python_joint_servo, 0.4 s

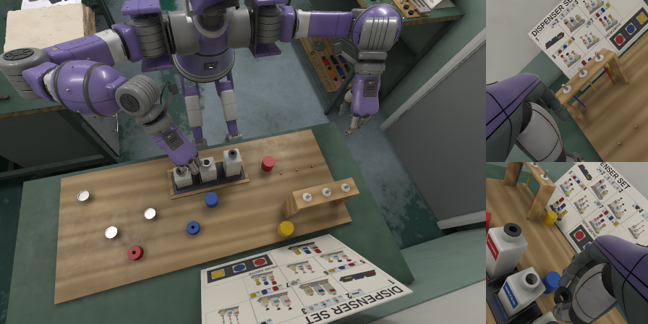R joints 143 63 -93 126 85 -66 37, 475 -147 169, 0 0 -100, 87 50 0, 21, tips 15 29 124, 23 65 125, 7 65 125, -10 41 61. L joints 137 76 -73 115 87 -84 27, 484 303 238, 2 3 -100, -98 21 -1, 32, tips 15 -14 125, 15 -79 125, 7 -44 74, -10 -40 66. Torso joints 343. Base. Camera 769 -112 766, -39 17 -90, 26 96 7
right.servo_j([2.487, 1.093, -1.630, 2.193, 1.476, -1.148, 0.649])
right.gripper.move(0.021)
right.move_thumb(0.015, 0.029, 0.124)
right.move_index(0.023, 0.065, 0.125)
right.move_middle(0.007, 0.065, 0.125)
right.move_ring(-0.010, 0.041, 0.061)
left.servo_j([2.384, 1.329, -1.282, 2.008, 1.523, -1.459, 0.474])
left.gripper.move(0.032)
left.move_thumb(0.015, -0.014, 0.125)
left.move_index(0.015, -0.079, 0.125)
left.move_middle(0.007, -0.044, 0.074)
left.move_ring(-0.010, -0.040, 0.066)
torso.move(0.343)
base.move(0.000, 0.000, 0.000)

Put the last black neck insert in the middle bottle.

right.servo_j([2.476, 0.963, -1.651, 2.240, 1.384, -1.141, 0.843])
right.gripper.move(0.006)
right.move_thumb(0.015, 0.034, 0.123)
right.move_index(0.023, 0.063, 0.124)
right.move_middle(0.007, 0.063, 0.124)
left.servo_j([2.376, 1.351, -1.272, 1.966, 1.548, -1.461, 0.459])
left.move_ring(-0.010, -0.040, 0.065)
